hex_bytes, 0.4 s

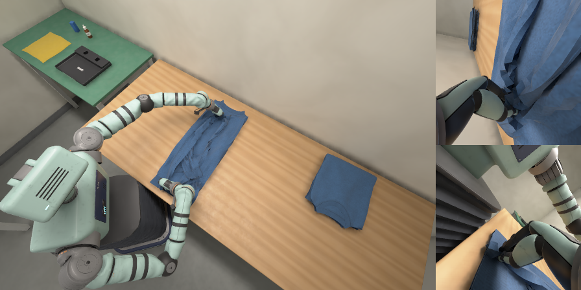R -282 1024 257, -35 91 23, -75 -42 51, 0, tips 12 30 105, 18 41 105, 4 42 108. L 20 1017 706, 16 86 49, -86 -12 49, 0, tips 13 -33 104, 18 -42 105, 3 -38 105. Base. Camera 1048, 1 90 43, 100 -1 0

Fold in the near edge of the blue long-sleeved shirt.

7FF7F380D800800800FFF80080080080080080080080080080B7C480E800800800FFF800800800800800800800800800800800800
